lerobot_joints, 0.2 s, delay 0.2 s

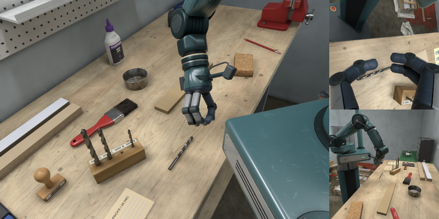R joints 36 -85 48 102 37 65 -114, 244 184 105, -69 5 -72, -50 69 52, 17, tips 0 -16 108, 10 15 109, -10 15 109. Torso joints 801. Camera -100 314 494, 73 -10 -68, -20 -98 -8
{"j1.pos": 36.3, "j2.pos": -84.6, "j3.pos": 48.1, "j4.pos": 102.4, "j5.pos": 37.4, "j6.pos": 64.8, "j7.pos": -113.7, "grip.pos": 16, "thumb_x.pos": 0.0, "thumb_y.pos": -16.3, "thumb_z.pos": 107.9, "index_x.pos": 9.7, "index_y.pos": 15.4, "index_z.pos": 108.6, "middle_x.pos": -9.7, "middle_y.pos": 15.5, "middle_z.pos": 108.8, "t1.pos": 800.6}

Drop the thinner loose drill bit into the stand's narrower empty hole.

{"j1.pos": 37.6, "j2.pos": -90.2, "j3.pos": 45.1, "j4.pos": 104.4, "j5.pos": 22.2, "j6.pos": 56.3, "j7.pos": -126.7, "grip.pos": 16, "thumb_x.pos": 0.0, "thumb_y.pos": -15.8, "thumb_z.pos": 107.9, "index_x.pos": 9.7, "index_y.pos": 15.5, "index_z.pos": 108.5, "middle_x.pos": -9.7, "middle_y.pos": 15.6, "middle_z.pos": 108.7, "t1.pos": 800.6}
